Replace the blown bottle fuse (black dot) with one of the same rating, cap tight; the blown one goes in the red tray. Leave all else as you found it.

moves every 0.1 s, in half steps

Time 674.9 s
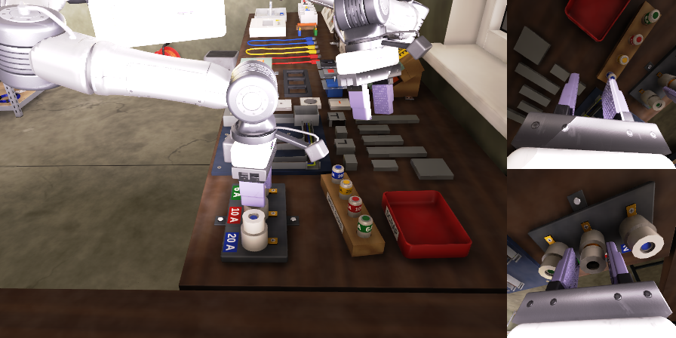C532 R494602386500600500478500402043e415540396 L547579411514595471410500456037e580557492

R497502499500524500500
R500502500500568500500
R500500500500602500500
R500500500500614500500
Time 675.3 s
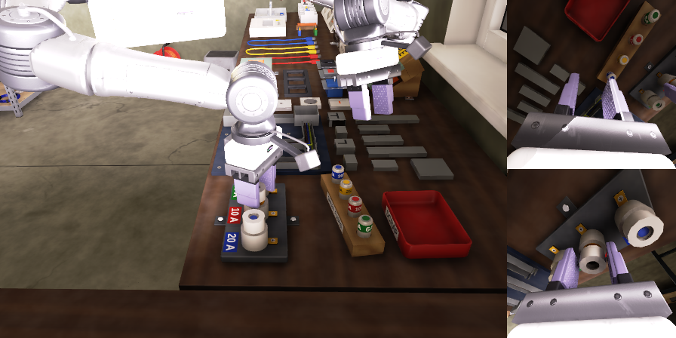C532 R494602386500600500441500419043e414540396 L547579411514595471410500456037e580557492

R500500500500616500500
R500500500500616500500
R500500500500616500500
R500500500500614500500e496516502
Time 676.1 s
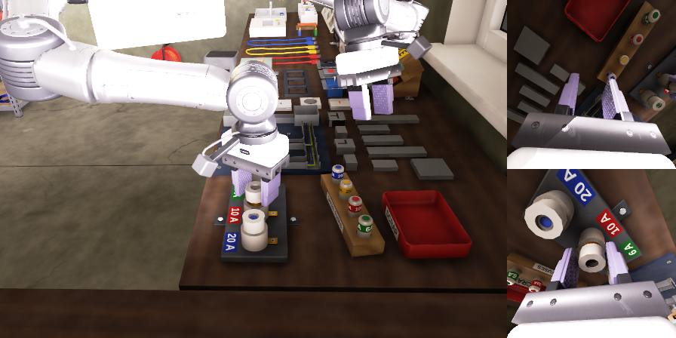C532 R494602386500600500424500565043e414544396 L547579411514595471410500456037e580558492

R498500501500614500500
R500500500500616500500
R500500500500616500500
R500500500500614500500
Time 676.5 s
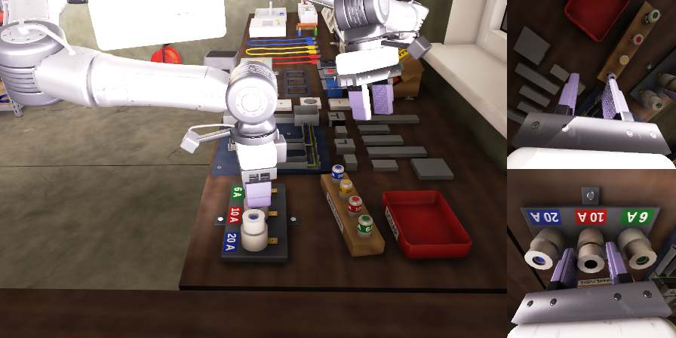C532 R494602386500600500496500600043e414546397 L547579411514595471410500456037e580558492

R500500500500614500500
R500500500500616500500
R500500500498616501500
R500500500500614500500
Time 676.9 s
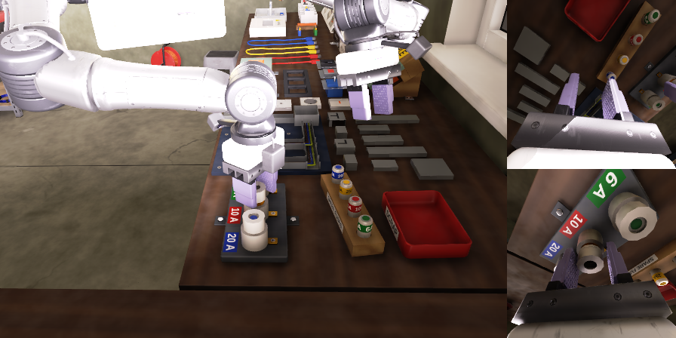C532 R494602386500600500571500571043e413548397 L547579411514595471410500456037e580558492

R500500500500616500500
R500500500500616500500
R500500500500616500500
R500500500500614500500
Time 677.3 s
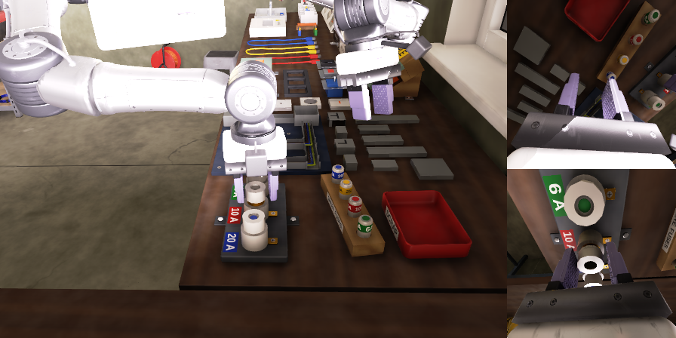C532 R494602386501600500600499496043e413551398 L547579411514595471410500456037e580558492

R500502500501604502500
R500500500500582500500
R500500500500558500500
R500500500500532500500
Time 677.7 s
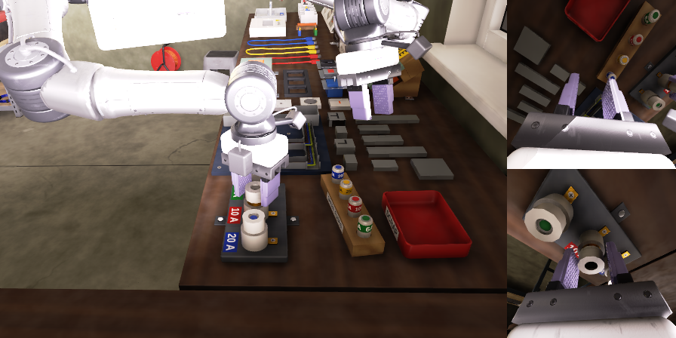C532 R494602386500600500582500443043e413553398 L547579411514595471410500456037e580558492

R500500500500514500500
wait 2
R500500500500500500460
R500500500500500500460
R500500500500500500460
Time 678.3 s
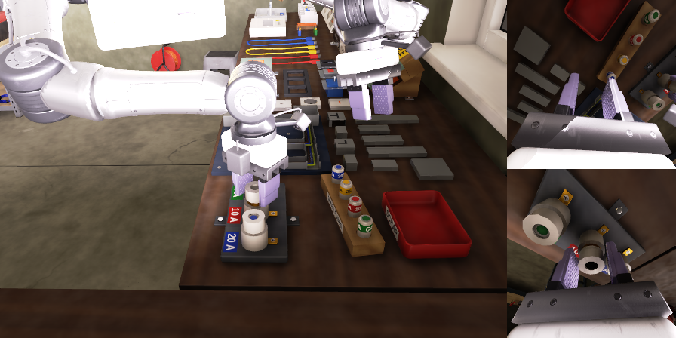C532 R494602386500600500576500435043e413553398 L547579411514595471410500456037e580558492

hold
hold
R500500500500500500464
R500500500500492500500
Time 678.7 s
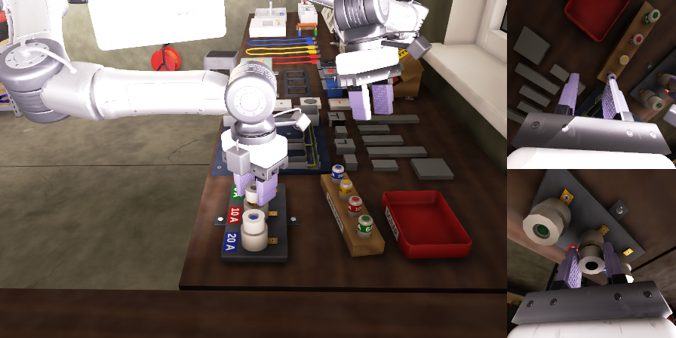C532 R494602386500600500576500435034e413553398 L547579411514595471410500456037e580558492

R500500500500454500500
R500500500500414500500
R500500500500392500500
R502500499500386500500
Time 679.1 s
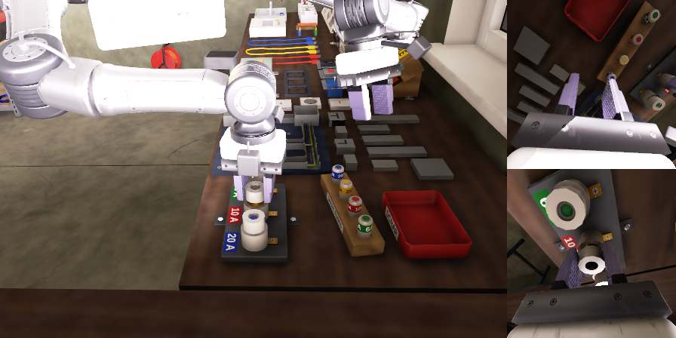C532 R494602386500600500599500490034e413551398 L546579411514595471410500456037e580558492

R502500499500386500500
R502500499500386500500
R502500499500386500500
R504500498500386500500
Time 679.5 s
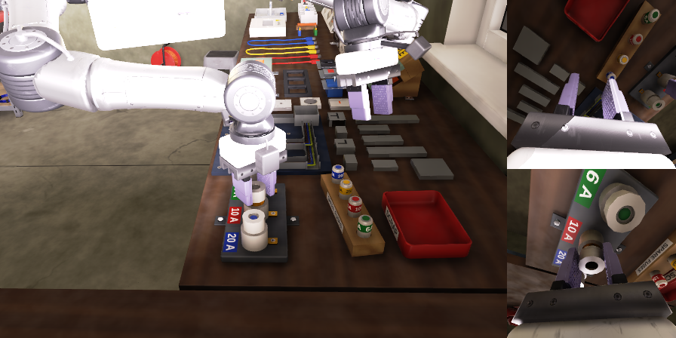C532 R493602386500600500576500565034e413548397 L546580411514595471410500456037e580558492

R504500498500386500500
R504500500500384500500
R504500500500384500500
R504500500500386500500
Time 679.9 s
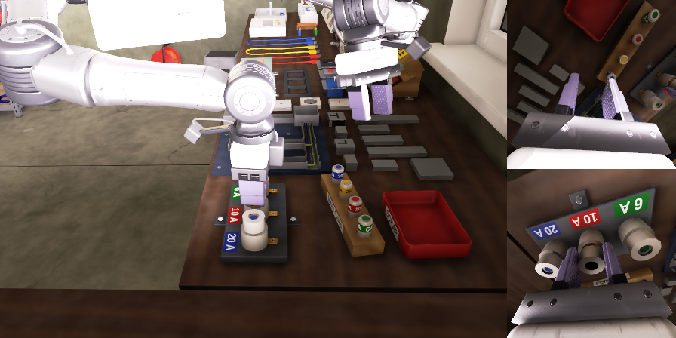C532 R493602386500600500504500600034e413546396 L546580411514595471410500456037e580558492

R505500502500386500500
R505500502500386500500
R505500502500386500500
R504498503500386500500
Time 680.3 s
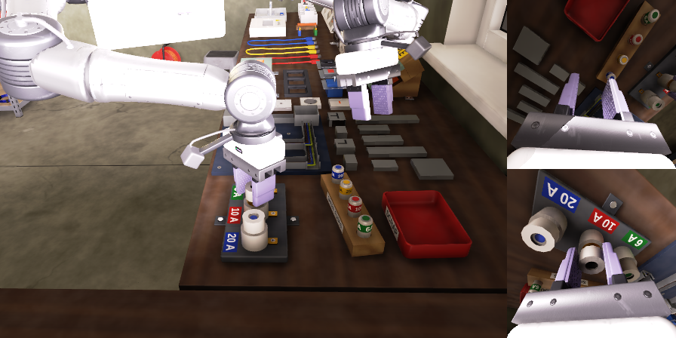C532 R493602385499600500438500579034e414544396 L546579411514595471410500456037e580558492

R505498504500386500500
R505498504502386499500
R505496504502384499500
R503496505500384500500
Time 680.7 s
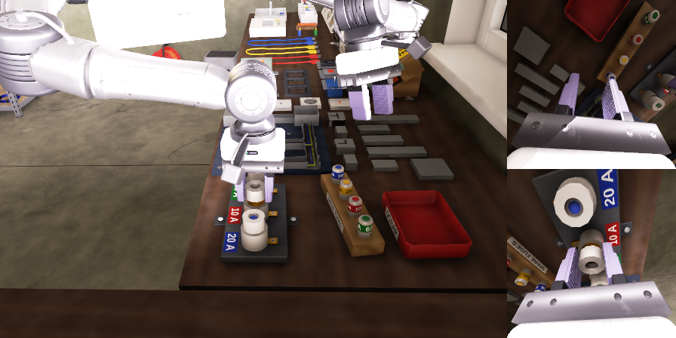C532 R494602385500600500400500499034e414542396 L547579411514595471410500456037e580558492

R503496505500384500500
R503494505502386499500
R502494504500386500500
R502494504500392500500
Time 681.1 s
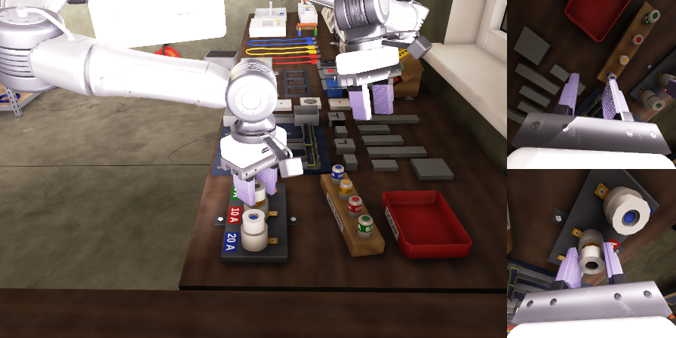C532 R494601385500600499432500427034e414540396 L547579411514595471410500456037e580558492

R500494504500430500500
R499498503500472500500
hold
R500500500
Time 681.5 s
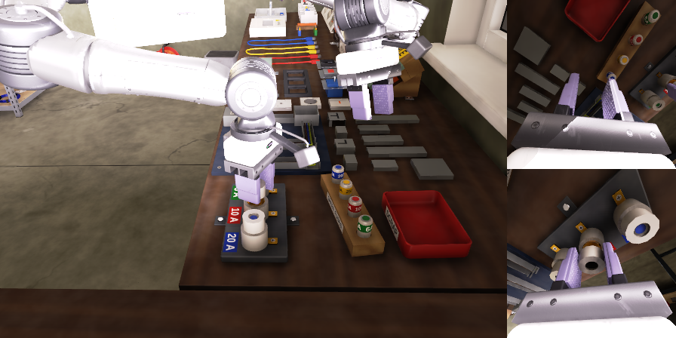C532 R494601386500600499449500414034e414540395 L547579411514595471410500456037e580558492

R500498500
R500482500
R502464499
R501448497
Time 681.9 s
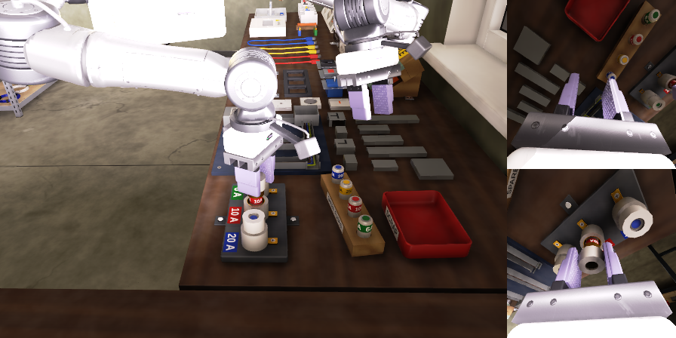C532 R494597386500600499449500414034e414538395 L547579411514595471410500456037e580558492

R499442494 L496500497
R488440474496504497500 L478502489500506500500
R477448449491508496500 L455506477500512500500
R462466418486512492500 L427510462501518502500
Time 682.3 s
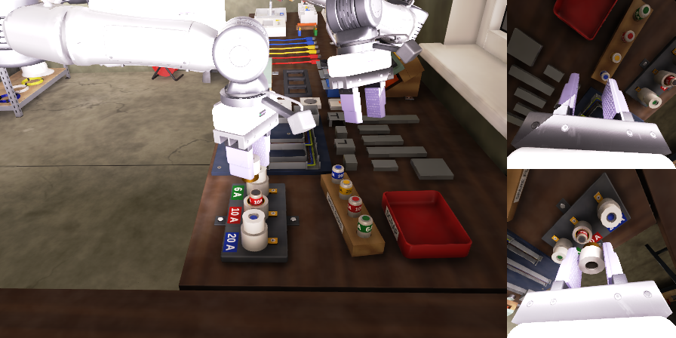C532 R491585379502600495446497416034e410531393 L541580408513595470408500462037e578559488

R454484402483514489500 L406512453501522502500
R451494397482514487500 L397512449500526500500
R451494397481514485500 L396514447497526499500
R452494396481514485500 L398514446497526499500
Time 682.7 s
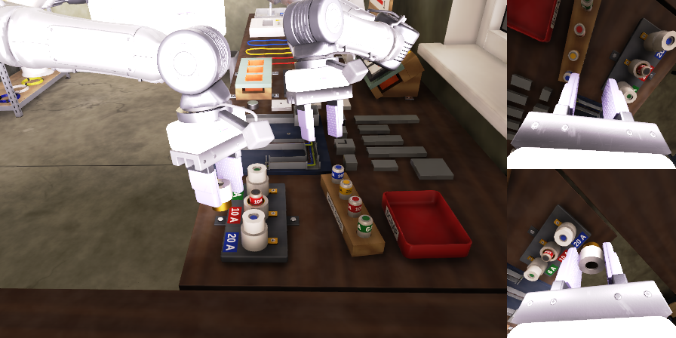C532 R481583357511598482437492423034e400529391 L520583397507594468402500478037e569564473

R452494396481514485500 L399514448498526501500
R454496400482512485500 L397514449498526501500
R457496409483512486500 L403514452497524499500
R467496431487510489500 L425524463497518499500
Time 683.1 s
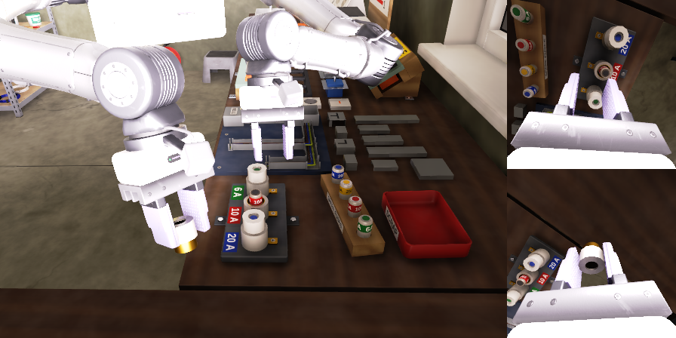C532 R473582339517594470430490429034e392530390 L501586388502594466400500495037e556567458

R480496454492506493500 L450534475497512499500
R492498477 L475538488500508500500
L488536495
L499524498
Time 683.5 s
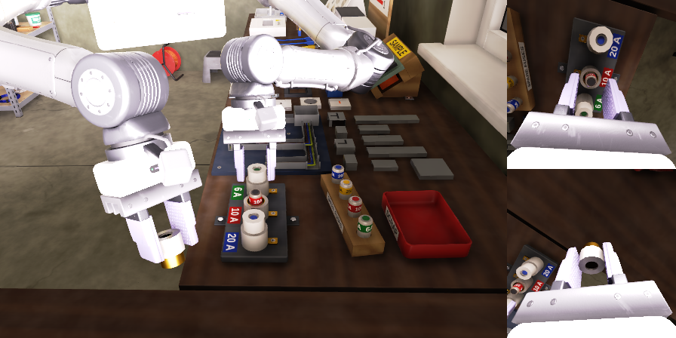C532 R470582333519592467428490431034e391531390 L494594384500594466400500501037e551570455

hold
hold
hold
L500510500
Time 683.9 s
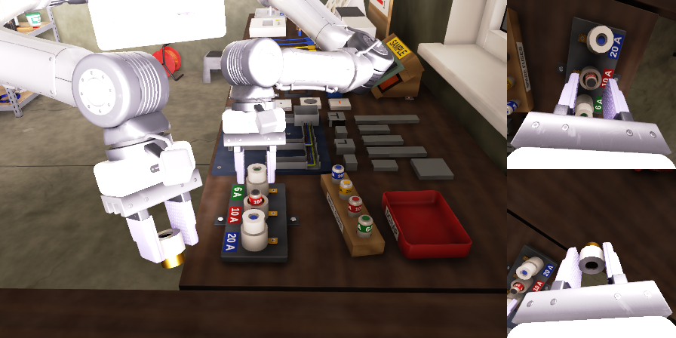C532 R470582333519592467428490431034e391531390 L494594384500594466400500501037e551570456

L499524498
L499532498
R498500501499500498500 L498532501
L500528500
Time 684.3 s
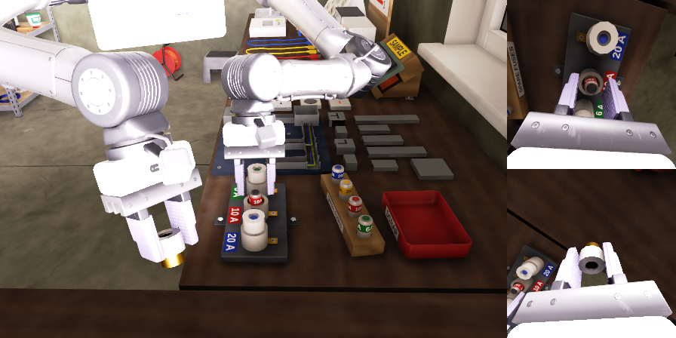C532 R470582333520592466428490431034e390531390 L494600384500594466400500501037e550573457

L500522500
L499512498
hold
hold
L501500502500500500481
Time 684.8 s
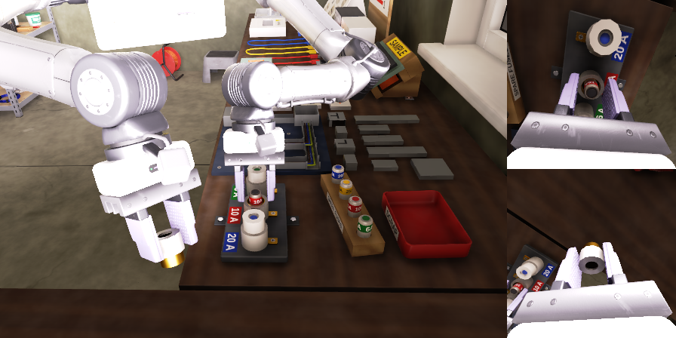C532 R470582333520592466428490431034e390531390 L494602384500594466400500501037e550574458

hold
hold
hold
hold
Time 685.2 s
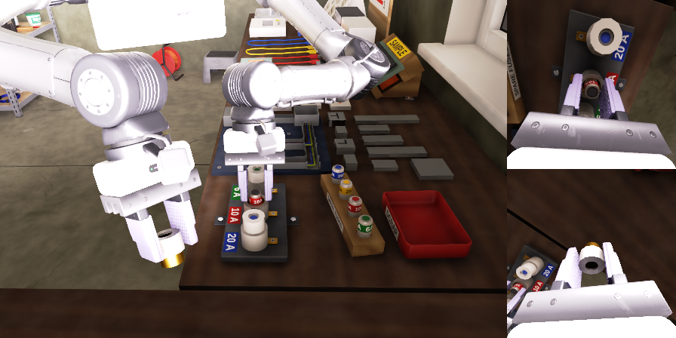C532 R470582333520592466428490431034e390531390 L494602384500594466400500501024e550574458

hold
hold
hold
L499484498500500500496
L499466498
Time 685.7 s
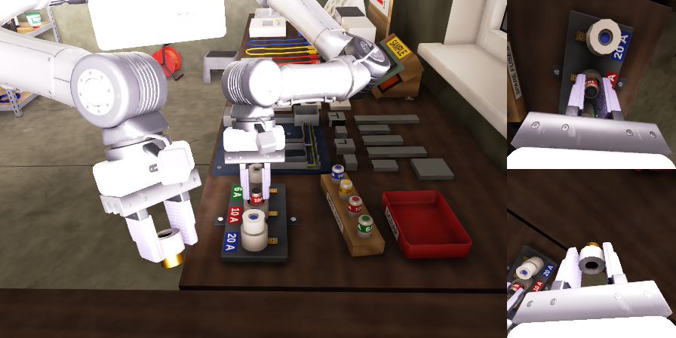C532 R470582333520592466428490431034e390531390 L494601384500594466400500501021e550573458

L499448498
L502438499
L513426500500498500500
L533420498500494500500
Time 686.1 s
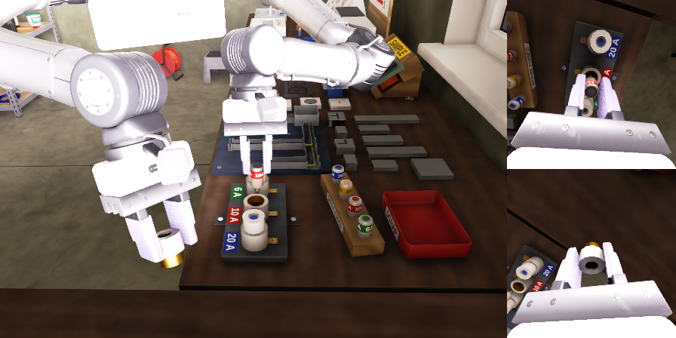C532 R470582333520592466428490431034e390531390 L495587384500594466400500500021e551568455

L567444498500488500500
L597474495500482500500
L613498495503478501500
L613502495502476499500
